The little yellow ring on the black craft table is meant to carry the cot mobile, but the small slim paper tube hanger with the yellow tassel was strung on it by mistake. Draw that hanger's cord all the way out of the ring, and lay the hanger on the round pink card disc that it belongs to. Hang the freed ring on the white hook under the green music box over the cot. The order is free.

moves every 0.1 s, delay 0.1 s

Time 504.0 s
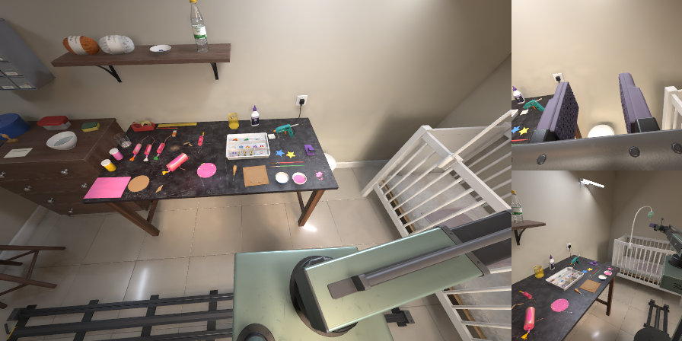C551 R716591351493482598600500507045e700600298

B498573500
B499573500
B499572500
B498571500
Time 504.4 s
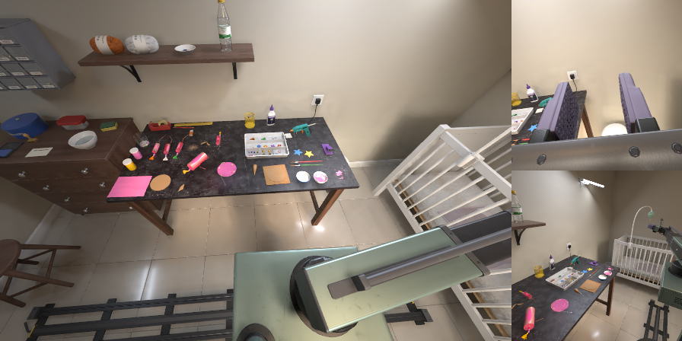C551 R716591351493482598600500507045e699600298

B499570500
B499569501
B498567501
B499565500
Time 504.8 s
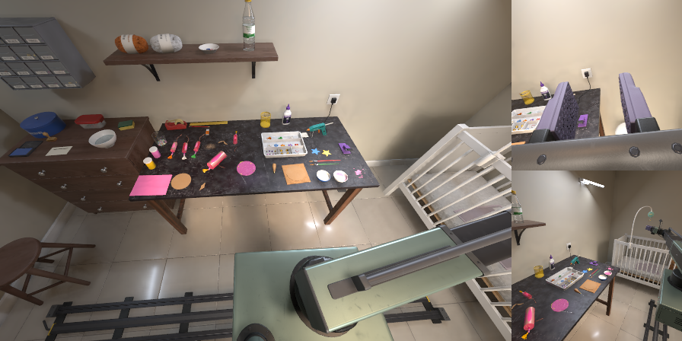C551 R716591351493482598600500507045e699600298

B499562500
B499560500
B499557500
B499554500
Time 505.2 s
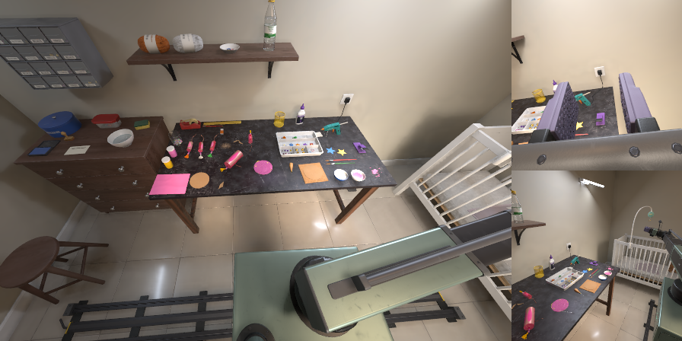C551 R716591351493482598600500507045e699600298

B500551500
B499547500
B499544500
B499540500
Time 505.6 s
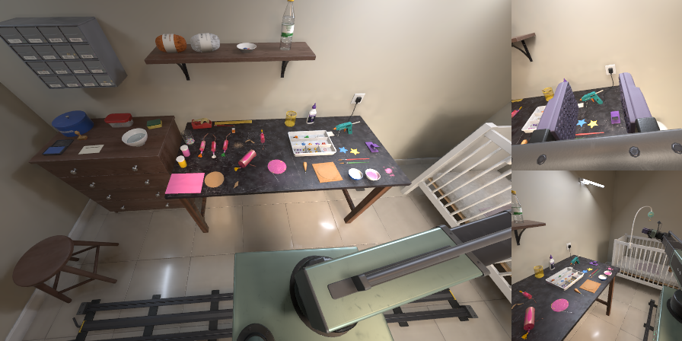C551 R716591351493482598600500507045e698600298

B499536500
B500531501
B500527501
B499523500
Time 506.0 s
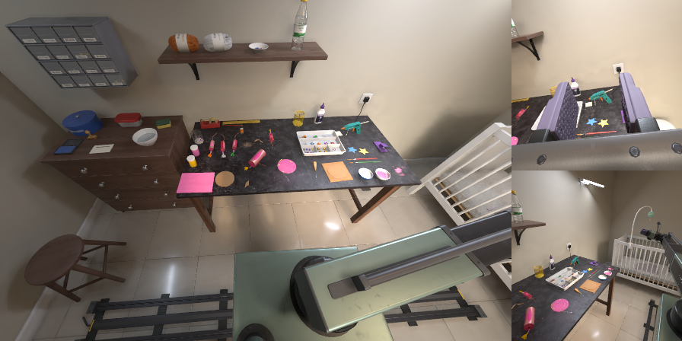C551 R716591351493482598600500507045e697600297

B499519500
B500514500
B500509500
B500505500
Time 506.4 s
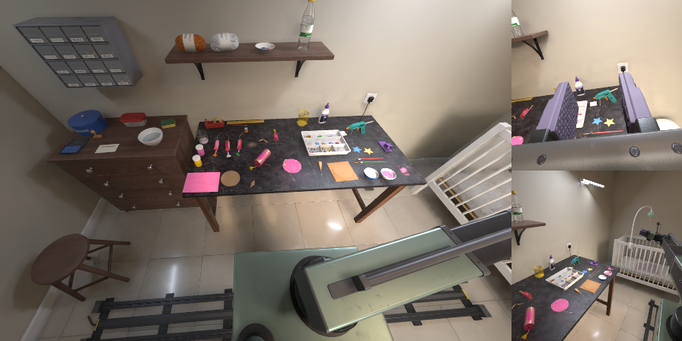C551 R716591351493482598600500507045e696600297

hold
hold
hold
hold
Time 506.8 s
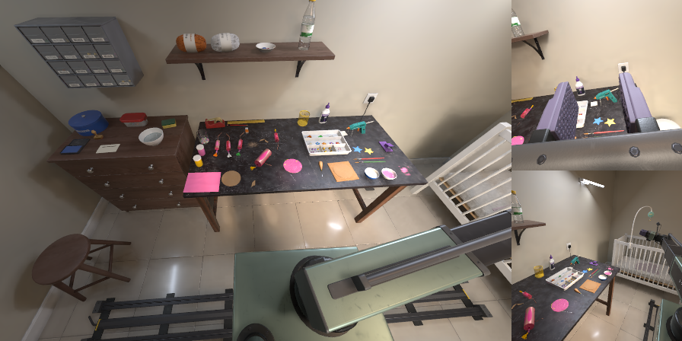C551 R716591351493482598600500507045e695600298

hold
R490507521496497503504
R479515544490494506500
R467522563486492507500
R458526572483491508500
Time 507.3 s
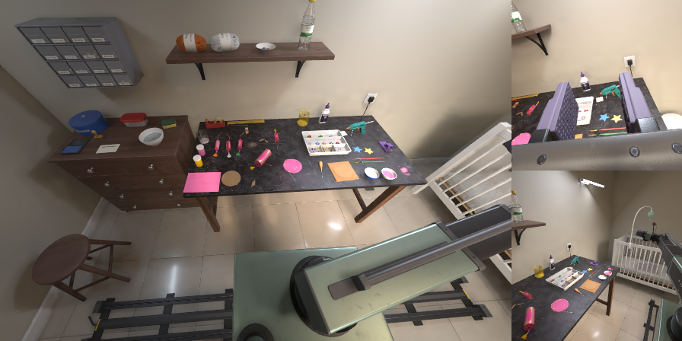C551 R712594361489488599599505512046e693600306

R451529575481491508500
R448530573480492508500
R445530569480493506500
R442530567480493505500
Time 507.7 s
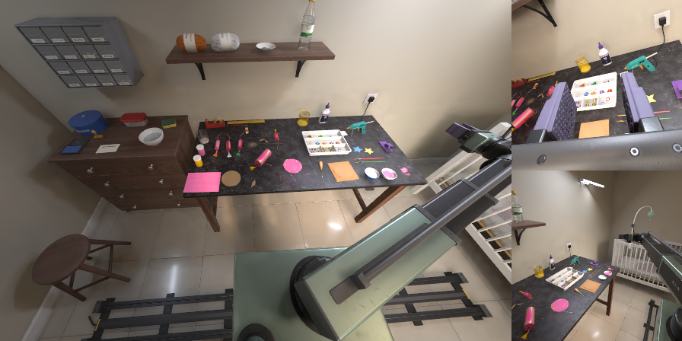C551 R691606393476512596595522521049e681600334

R438529565480494504500
R436529562480495502500
R434528560480496500500
R432527558481497499500
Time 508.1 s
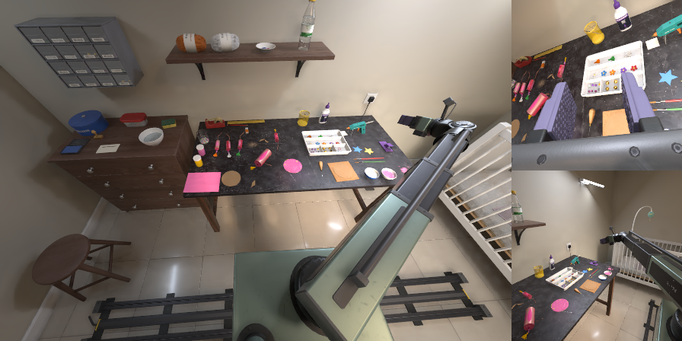C551 R665618422466538586592534521049e662600364

R431526556482498498500
R430525554482499496500
R429523553484499494500
R428520553486499493500
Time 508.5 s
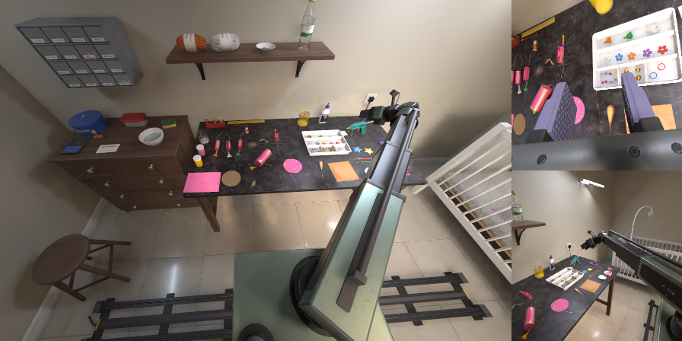C551 R635629447465561571592536514049e637600393

R428517551488500492500
R426515550489501491500
R424513547491501491500
R423510545493501490500
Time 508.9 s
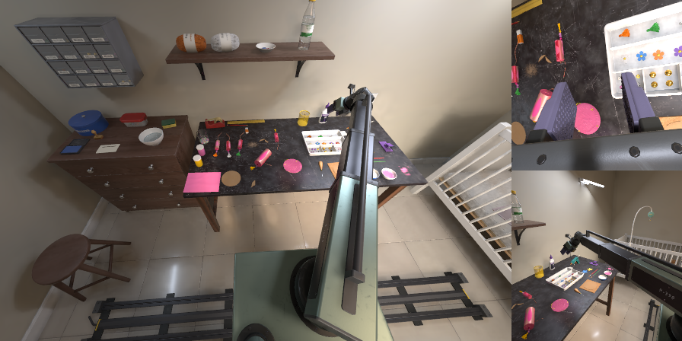C551 R602637471474577558596527508049e605600419

R421507542496501490500
R419505540498501490500
R417503537499501490500
R419501532500501490500
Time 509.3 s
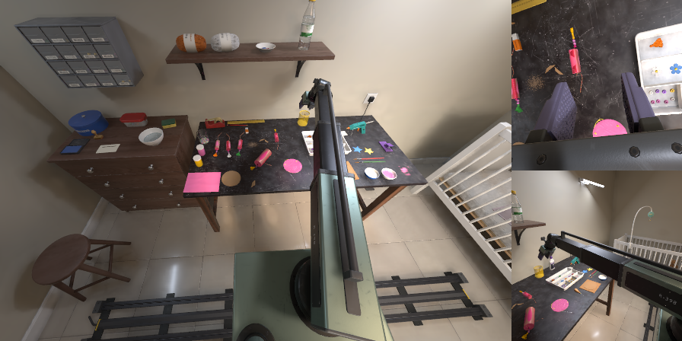C551 R567641490487585552599512504049e569600440

R435499523501500493500
R456499515502500495500
R479499507
hold
